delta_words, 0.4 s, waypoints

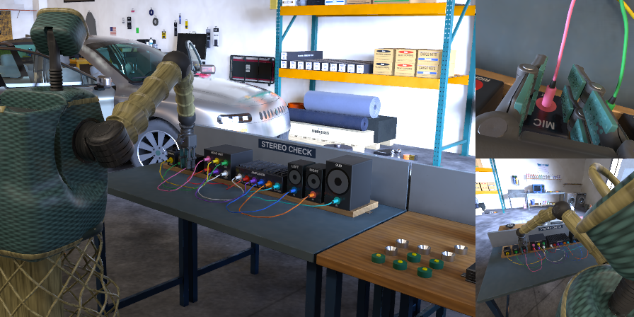R -236 641 2695, 1 100 0, -73 1 68, 30. Camera 711, 0 22 98, 100 -1 0

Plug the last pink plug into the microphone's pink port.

R left 17 up 51 near 18
